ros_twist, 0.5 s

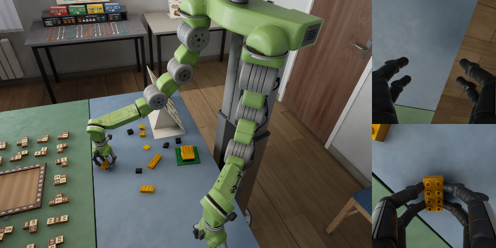R 553 -272 24, 0 0 -100, -65 76 0, 25, tips 19 -21 145, 18 20 145, -18 21 145, -18 -21 145. L 403 418 196, 0 0 -100, 4 100 0, 86, tips 18 51 146, 18 -51 146, -18 -51 146, -18 51 146. Base. Camera 699 703 1074, -42 -64 -65, -85 53 2

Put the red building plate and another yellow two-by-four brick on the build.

right_twist: {linear: {x: -0.056, y: -0.166, z: 0.065}, angular: {x: 0.00, y: 0.00, z: 0.16}}
right_gripper: {position: 0.011}
right_thumb: {thumb_x: 0.000, thumb_y: 0.000, thumb_z: 0.000}
right_index: {index_x: 0.000, index_y: 0.000, index_z: 0.000}
right_middle: {middle_x: 0.000, middle_y: 0.000, middle_z: 0.000}
right_ring: {ring_x: 0.000, ring_y: 0.000, ring_z: 0.000}
left_twist: {linear: {x: 0.000, y: 0.001, z: 0.000}, angular: {x: 0.00, y: 0.00, z: 0.00}}
left_gripper: {position: 0.086}
left_thumb: {thumb_x: 0.000, thumb_y: 0.000, thumb_z: 0.000}
left_index: {index_x: 0.000, index_y: 0.000, index_z: 0.000}
left_middle: {middle_x: 0.000, middle_y: 0.000, middle_z: 0.000}
left_ring: {ring_x: 0.000, ring_y: 0.000, ring_z: 0.000}
cmd_vel: {linear: {x: 0.000, y: 0.000}, angular: {z: 0.000}}
